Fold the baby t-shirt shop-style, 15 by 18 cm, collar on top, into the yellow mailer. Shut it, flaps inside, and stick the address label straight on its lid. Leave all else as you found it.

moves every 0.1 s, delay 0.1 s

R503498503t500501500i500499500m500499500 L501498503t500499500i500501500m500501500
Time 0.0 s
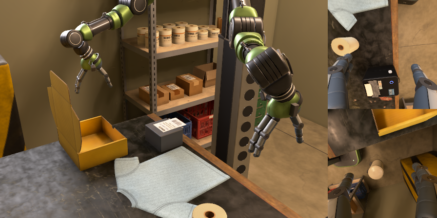C526 R422644608500600500407500462126t500425646i512574647m488574647e466561657 L576620448500600500593500538126t500575645i512426647m488426647e566564528

Rt500503501i500498501m500498501 L500499502t500496501i500503501m500503501
R502499502500501501500t500510503i500492502m500492502 L498500502499500500500t500490504i500508503m500508503
R502500501500502502500t500505502i500496501m500496501e503505500 L494501501498499501500t500495501i500504501m500504501
R502502500500503503500t500516504i500488503m500488503e505511501 L490502501497499501500t500486504i500511503m500511503
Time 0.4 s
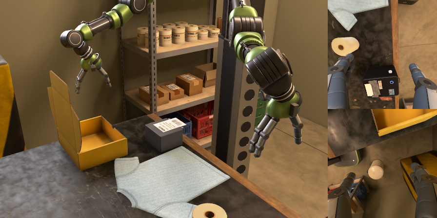C526 R422644607500600500407500463121t500431647i512569648m488569648e466560657 L575620448500600500593500538121t500569648i512431648m488431648e566564528

R502503499500505504500t500498499i500502499m500502499 L485503500496498501500t500503499i500497499m500497499
R502505499501506505500t500508501i500493501m500493501 L480504499495497502500t500492501i500506501m500506501
R502505498501508507500t500493496i500503497m500503497 L475506499493496503500t500505496i500497497m500497497
R504506497501509507500t500502500i500498500m500498500 L471507498492496503500i500499498m500499498
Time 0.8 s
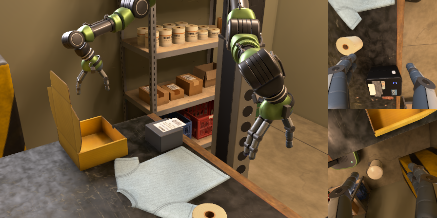C526 R421646606495600501405496468109t500438649i512564649m488564649e468565657 L570621447499600495591503540110t500563649i512435649m488435649e564566529

R505506496500510508500t500513501i500490501m500490501 L466509499491495504500t500504497i500499498m500499498
R506506497500510508500t500501500i500499500m500499500 L461509499491494504500t500493501i500505501m500505501
R508506498500511509500t500507501i500494501m500494501 L456510500490493505500t500498500i500502500m500502500
R510505499500512509500t500493497i500504498m500504498 L450511502489492506500t500491502i500506501m500506501
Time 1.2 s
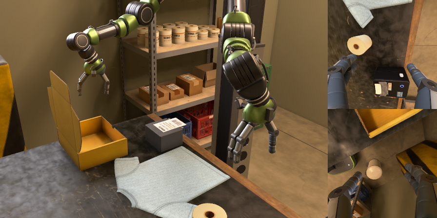C526 R422648604486599503403487479101t500442649i512559649m488559649e473573659 L558625446495599485589511545110t500563646i512436648m488436648e560570532

R512505499499514508500t500499499i500500499m500500499 L446511504489491507500t500482502i500513502m500513502
R514504501499514508500t500512500i500490500m500490500 L442511507489490508500t500499500i500500499m500500499
R517504502499515507500t500497499i500502499m500502499 L440511509489489509500t500493500i500505500m500505500
R519503504499515507500t500508500i500493500m500493500 L439511513489489510500t500508498i500494498m500494498
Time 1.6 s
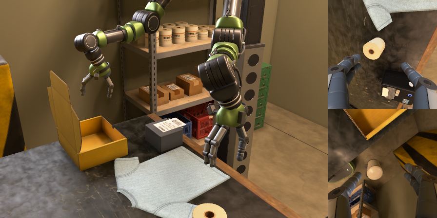C526 R426650604477597506403477495092t500446648i512555648m488555648e480584663 L539629446490595472582524552095t500555648i512443648m488443648e553575536

R522502505498515507500t500493498i500505499m500505499 L440510516490488510500t500496499i500503500m500503500
R524501507498515506500t500506500i500495500m500495500 L441510519491488510500t500505498i500497499m500497499
R525501509498515505500t500496498i500502499m500502499 L442509523492487510500t500493500i500506500m500506500
R526500510498514504500t500507500i500494500m500494500 L444509526493487511500t500503499i500501499m500501499
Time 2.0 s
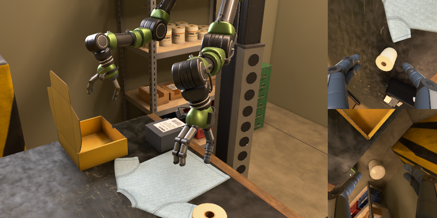C526 R433651605471595509405470512092t500446647i512555648m488555648e488594668 L518633450485590459570539559096t500555646i512442647m488442647e546582543

R527500511498514504500t500498499i500501499m500501499 L446508529495487511500t500499500
R528500512498513503500t500508500i500494500m500494500 L448508532496487511500t500492499i500505500m500505500
R528501512498513502500t500498499i500502499m500502499 L450508535497487511500t500500499i500502500m500502500
R527501512498512501500t500506500i500495500m500495500 L452508537498487511500t500492500i500508500m500508500
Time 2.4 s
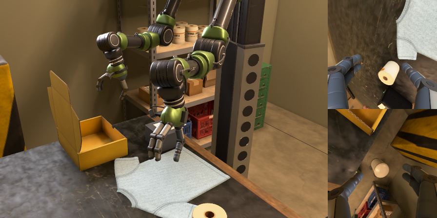C526 R442651608469594511410467528086t500449646i512552647m488552647e496602674 L500636459481585450555551566086t500550646i512446647m488446647e541588551

R527502512498511501500t500498499i500500499m500500499 L455508540499487511500t500503500i500501500m500501500
R527502511499511501500 L457507543500486510500t500501500
R527503511499510500500t500499500i500499500m500499500 L460507546501486510500i500500499m500500499
R527503511498511500500 L462507548503486510500t500500499i500500499m500500499
